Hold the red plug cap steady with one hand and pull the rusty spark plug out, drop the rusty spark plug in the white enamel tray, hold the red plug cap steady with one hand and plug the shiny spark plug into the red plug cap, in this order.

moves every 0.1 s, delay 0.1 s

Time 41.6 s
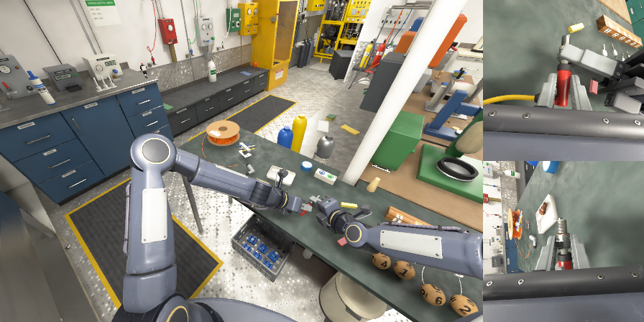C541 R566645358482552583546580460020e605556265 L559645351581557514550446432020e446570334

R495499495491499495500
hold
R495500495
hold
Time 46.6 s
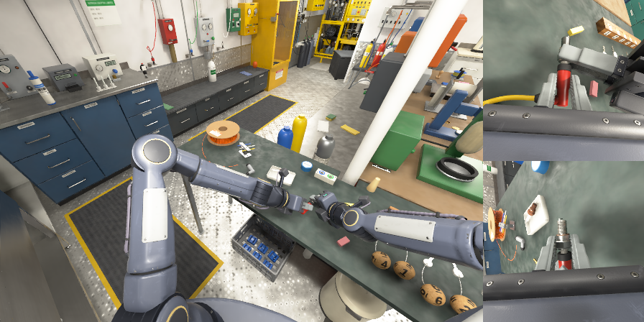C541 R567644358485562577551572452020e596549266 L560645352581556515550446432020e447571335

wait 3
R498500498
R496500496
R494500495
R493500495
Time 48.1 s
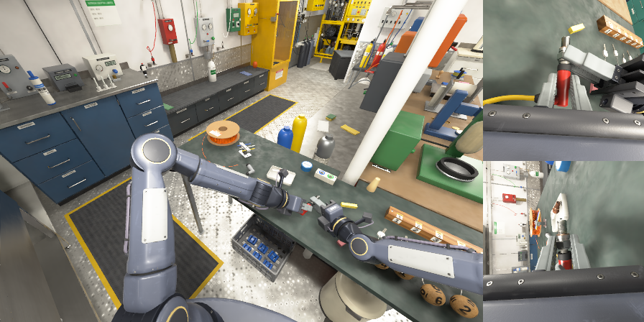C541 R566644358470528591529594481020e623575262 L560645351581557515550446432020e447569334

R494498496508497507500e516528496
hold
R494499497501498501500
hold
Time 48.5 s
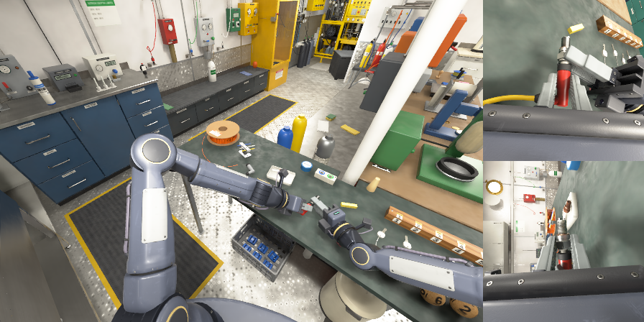C541 R566644357468519593524596488020e627582261 L560645351581557515550446432020e446570334

hold
R494500496495499496500
R493501496490500492500
R493501496486500488500
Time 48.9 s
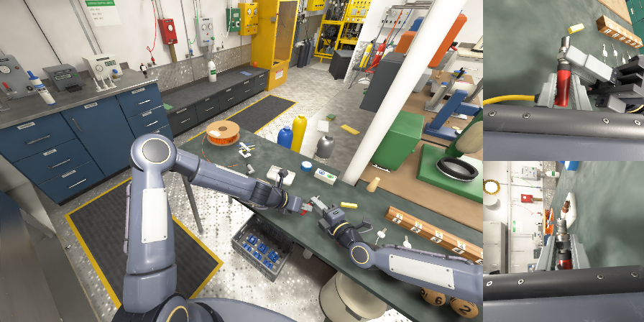C541 R566644357470526592529594482020e623576262 L560645351581557514550446432020e446570334

R493501495484500487500
R493501495483501487500
R493501494483501488500
R493501494484500489500
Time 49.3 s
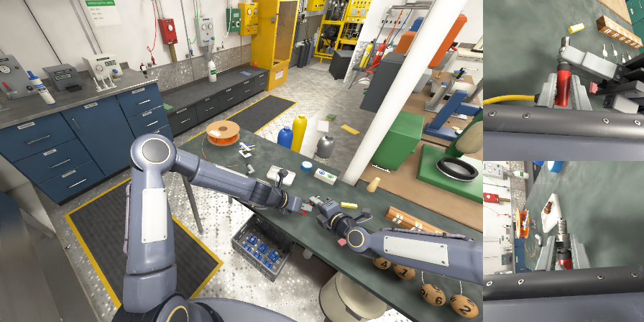C541 R566645357479547586542584465020e611561264 L559645351581557514550446432020e446570334

R494500494486500490500
R493500494491499494500
hold
hold
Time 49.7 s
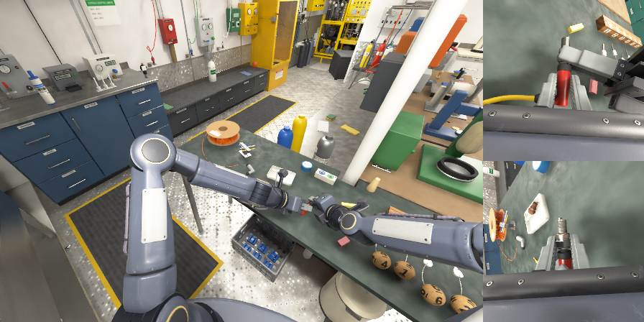C541 R566644357487561578551572452020e595548266 L560645351581557514550446432020e447570334

hold
R493501495500498502500
R493501495502498504500
R493501495505497507500
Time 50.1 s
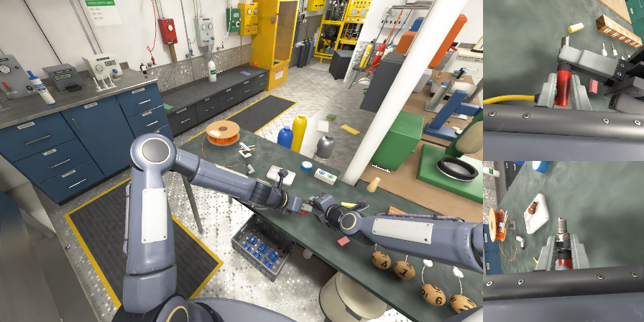C541 R566645357487560579550572453020e595548266 L560645350581557514550446432020e447569334

R493500495508497509500
R493500495509497509500
R492500496509496509500
R492500496507496507500
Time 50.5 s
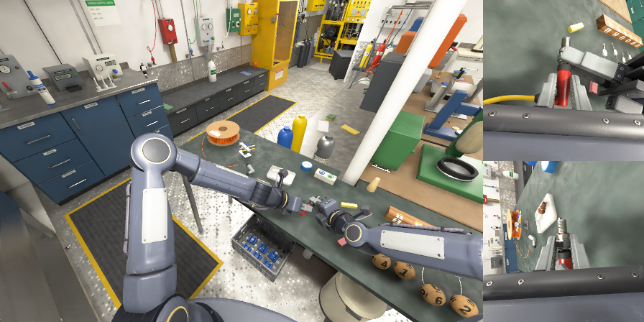C541 R566645357480549585543582463020e606556265 L560645351581557514550446432020e447569334

R493499496505497505500
R496499498
R499499501501498502500
R502499503
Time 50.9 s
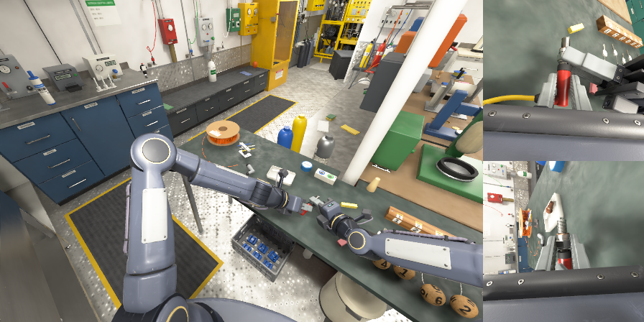C541 R566644357476542587539587469020e613562264 L560645351581557515550446432020e447569334

R505499504
R504498503
hold
R502499501
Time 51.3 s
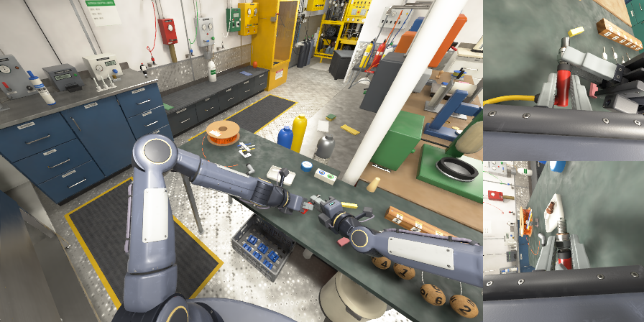C541 R567644358474542587539587470020e615564263 L561645352581556516550446432020e447571335

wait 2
R500500499
R498500497
R497500497
R498499499500500500524
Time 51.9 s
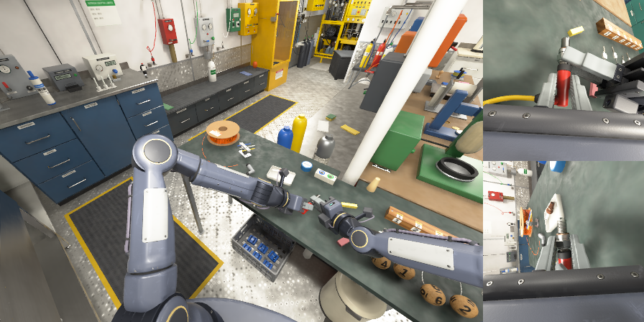C541 R567644358474542587538587469020e614564263 L561645352581556515550446432020e447571335

hold
R499499499
hold
hold
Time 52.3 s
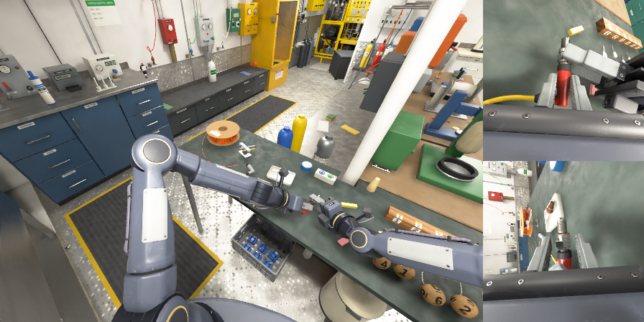C541 R566644358474542587538587469044e614564263 L560645352581556515550446432020e446570334

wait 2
R501498498
R502497496
R504495493
R505493491
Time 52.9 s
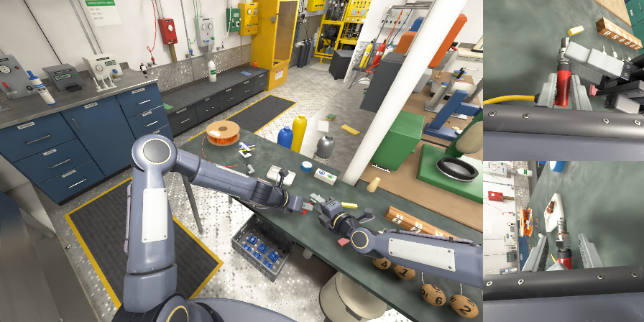C541 R567644357474542587538587469044e614563261 L560645352581556515550446432020e446570335

R508491489500500499500
R509488488499500499500
R510484487498500498500 L499501499502499502500
R511481487497500498500 L499504499505499505500
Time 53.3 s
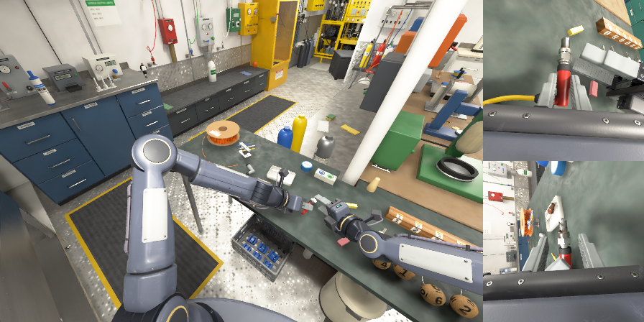C541 R570640353475543587539587469044e614560255 L560645352581556515550446432020e446570335

R511478488497501497500 L500507499508499509500
R510478490497501497500 L500509500510498512500
R509478490496500496500 L499510500511498514500e532478484
R510478490496500496500 L498511499512498516500e534479483
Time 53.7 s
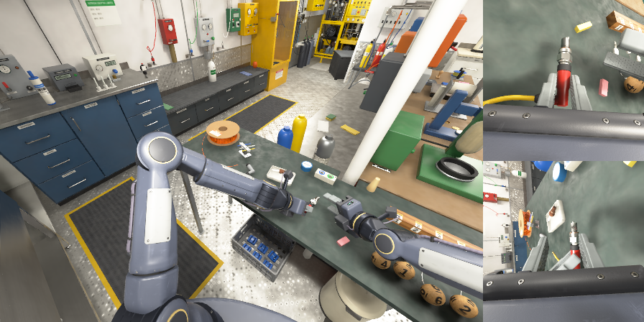C541 R574632349477547585542584465044e609553243 L561648352574563522556459429020e452567333

R509480491496501497500 L499510499513498516500e534484485
R507483492497501497500 L498512499513498515500e532491489
R505485494497500497500 L498513500512498514500e529497492
R504488494498500498500 L498513500509498512500
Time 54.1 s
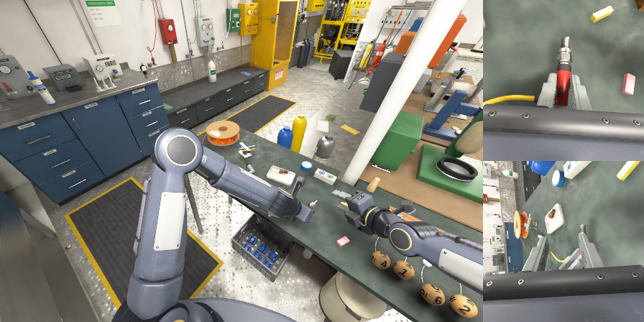C541 R578625346480553582545579460044e605550234 L560653352558573536565485425020e466560327

R503491496499500499500 L499514499506499508500
R502494497 L499514499503500503526
R500496499 L499509499
R499498499
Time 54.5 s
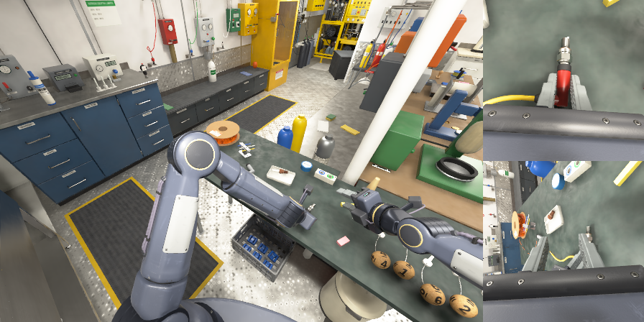C541 R580621344481555581547578458044e605551229 L560659352549575544567500425020e473562326

L499499499
hold
hold
hold
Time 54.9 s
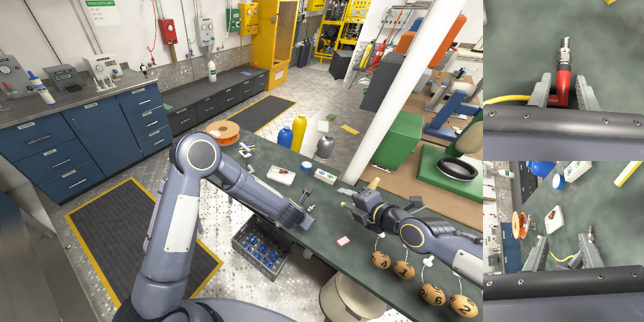C541 R580621344481555581547578458044e605551229 L560660352549575544567500425046e473563327

hold
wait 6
L497492498
L495484497
L493473494
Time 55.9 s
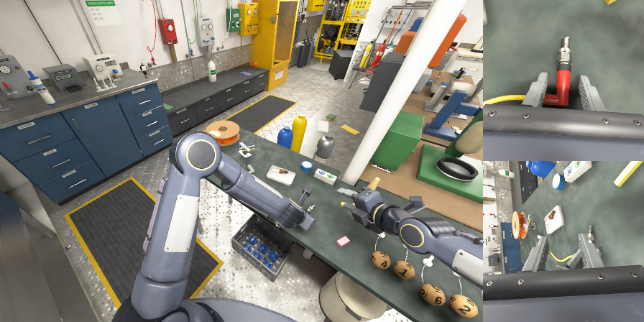C541 R580621344481555581547578458044e605551229 L560658352549575544567500425046e472560325

L489465492
L483459489
L477459487
L475462487
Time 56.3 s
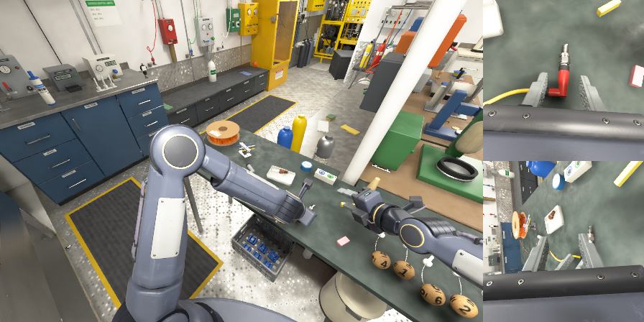C541 R580621344481555581547578458044e605551229 L555644348549575544567500425046e462550316

L477467488
L482476491
L488484494
L493492497
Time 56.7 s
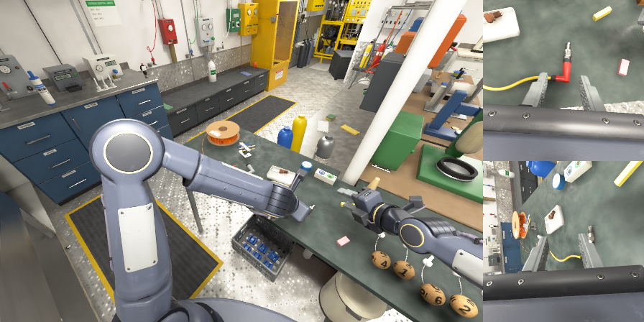C541 R580621344481555581547578458044e605551229 L547632344549575544567500425046e454545309

hold
hold
hold
hold
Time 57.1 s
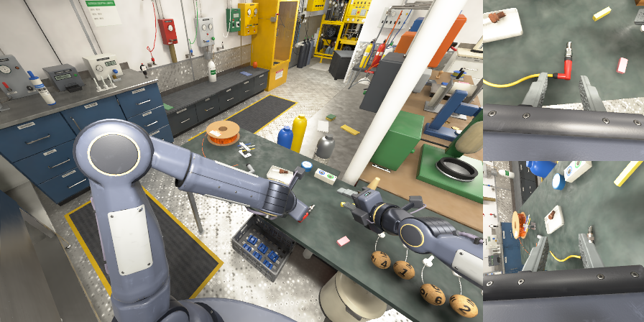C541 R580621344481555581547578458044e605551229 L546630344549575544567500425046e452544307

hold
hold
hold
hold
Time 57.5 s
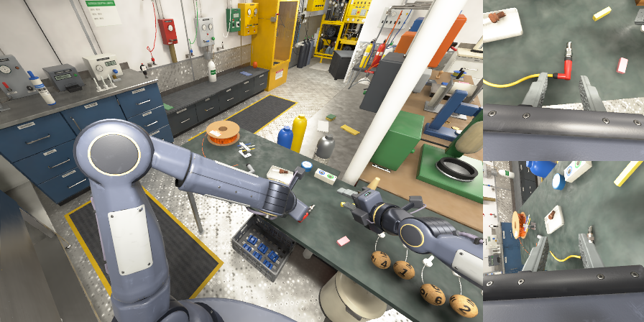C541 R580621344481555581547578458044e605551229 L546630344549575544567500426046e452544307

hold
